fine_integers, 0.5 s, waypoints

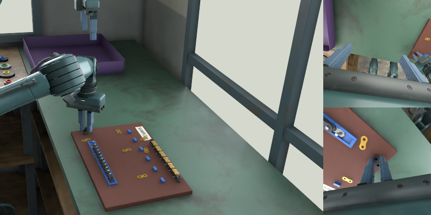R 430 -60 33, 0 0 -100, -80 60 0, 13. L 507 202 267, 0 0 -100, 0 -100 0, 110. Base. Camera 127 -1281 727, 38 82 -44, 92 -39 7
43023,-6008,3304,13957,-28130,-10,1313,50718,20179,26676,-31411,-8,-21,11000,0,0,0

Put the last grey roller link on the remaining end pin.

42999,-6191,5325,14062,-28011,-2,0,50663,20153,26701,-31403,-9,-28,11000,25,11,-6
